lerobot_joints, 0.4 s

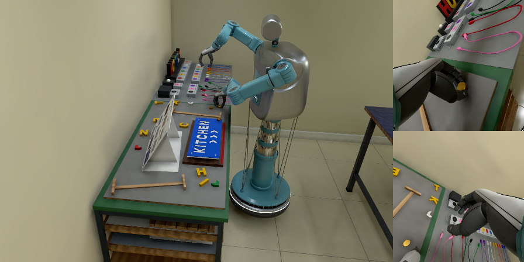R joints 123 55 -103 131 72 -96 103, 430 -252 1137, 0 0 -100, 87 -50 0, 41, tips 15 19 124, 24 74 125, 7 75 125. L joints 62 -12 -101 86 23 -69 69, 326 -202 849, 0 0 -100, -75 66 0, 19, tips 15 -28 124, 24 -63 125, 6 -63 125. Torso joints 351. Base. Camera 686 1811 1820, -8 -86 -50, -100 8 2
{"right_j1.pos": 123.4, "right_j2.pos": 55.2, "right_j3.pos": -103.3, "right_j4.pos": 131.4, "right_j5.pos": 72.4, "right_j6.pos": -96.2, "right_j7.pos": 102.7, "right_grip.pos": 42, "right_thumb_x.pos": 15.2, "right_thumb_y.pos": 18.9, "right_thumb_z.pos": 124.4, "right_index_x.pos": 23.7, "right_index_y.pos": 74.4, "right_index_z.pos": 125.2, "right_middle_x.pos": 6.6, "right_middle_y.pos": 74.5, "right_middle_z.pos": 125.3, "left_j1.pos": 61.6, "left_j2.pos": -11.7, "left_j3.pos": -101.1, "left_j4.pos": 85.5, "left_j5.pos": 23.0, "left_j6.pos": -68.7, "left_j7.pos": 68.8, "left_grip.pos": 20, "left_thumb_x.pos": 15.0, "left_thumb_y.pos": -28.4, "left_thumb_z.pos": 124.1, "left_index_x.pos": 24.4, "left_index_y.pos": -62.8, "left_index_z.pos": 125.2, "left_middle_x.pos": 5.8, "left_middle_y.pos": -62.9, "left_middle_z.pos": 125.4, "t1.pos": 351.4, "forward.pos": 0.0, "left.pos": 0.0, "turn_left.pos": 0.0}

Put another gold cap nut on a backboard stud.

{"right_j1.pos": 123.3, "right_j2.pos": 55.2, "right_j3.pos": -103.3, "right_j4.pos": 131.4, "right_j5.pos": 72.3, "right_j6.pos": -96.1, "right_j7.pos": 102.7, "right_grip.pos": 43, "right_thumb_x.pos": 15.1, "right_thumb_y.pos": 19.0, "right_thumb_z.pos": 124.4, "right_index_x.pos": 23.7, "right_index_y.pos": 74.6, "right_index_z.pos": 125.1, "right_middle_x.pos": 6.5, "right_middle_y.pos": 75.0, "right_middle_z.pos": 125.2, "left_j1.pos": 60.3, "left_j2.pos": -7.9, "left_j3.pos": -89.6, "left_j4.pos": 98.2, "left_j5.pos": 22.4, "left_j6.pos": -84.1, "left_j7.pos": 65.5, "left_grip.pos": 5, "left_thumb_x.pos": 16.1, "left_thumb_y.pos": -41.8, "left_thumb_z.pos": 120.5, "left_index_x.pos": 23.1, "left_index_y.pos": -55.7, "left_index_z.pos": 123.1, "left_middle_x.pos": 5.7, "left_middle_y.pos": -56.2, "left_middle_z.pos": 122.7, "t1.pos": 351.8, "forward.pos": 0.0, "left.pos": 0.0, "turn_left.pos": 0.0}
